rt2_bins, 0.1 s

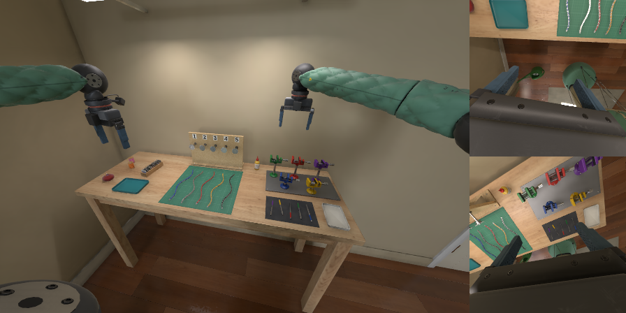R 914 61 362, 0 0 -100, 0 -100 0, 110. L 469 658 354, 0 0 -100, 0 -100 0, 110. Camera 145 41 591, 81 34 -48, 38 -92 0

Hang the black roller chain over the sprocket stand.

0 128 128 129 128 128 128 0 128 127 128 128 128 128 9
